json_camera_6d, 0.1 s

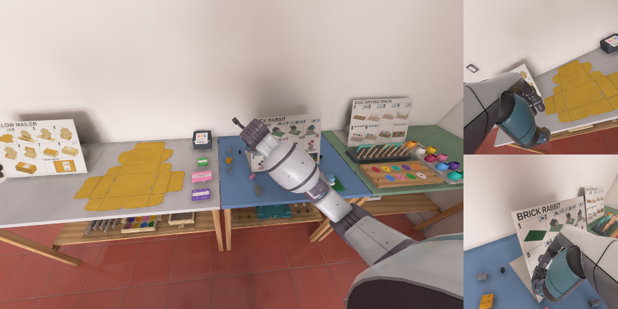R 105 -37 803, -24 46 85, 77 -44 45, 12, tips 21 35 153, 23 81 155, 9 55 79. L -613 68 388, 0 72 70, 32 66 -68, 36, tips 21 -30 154, 30 -86 154, 5 -87 154. Base. Camera 710, 0 -73 -69
{"right": {"position": [0.105, -0.037, 0.803], "rotation": [-0.591, -0.766, 0.254, 0.772, -0.445, 0.454], "gripper": 0.012, "thumb": [0.021, 0.035, 0.153], "index": [0.023, 0.081, 0.155], "middle": [0.009, 0.055, 0.079]}, "left": {"position": [-0.613, 0.068, 0.388], "rotation": [0.946, -0.227, 0.232, 0.325, 0.658, -0.679], "gripper": 0.036, "thumb": [0.021, -0.030, 0.154], "index": [0.030, -0.086, 0.154], "middle": [0.005, -0.087, 0.154]}, "base": [0.000, 0.000, 0.000]}

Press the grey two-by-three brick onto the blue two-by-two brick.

{"right": {"position": [0.162, -0.025, 0.792], "rotation": [-0.672, -0.710, 0.210, 0.689, -0.497, 0.527], "gripper": 0.000, "thumb": [0.024, 0.061, 0.145], "index": [0.027, 0.056, 0.146], "middle": [0.009, 0.055, 0.079]}, "left": {"position": [-0.613, 0.068, 0.388], "rotation": [0.946, -0.226, 0.234, 0.325, 0.657, -0.680], "gripper": 0.036, "thumb": [0.021, -0.030, 0.154], "index": [0.030, -0.087, 0.154], "middle": [0.005, -0.087, 0.154]}, "base": [0.000, 0.000, 0.000]}
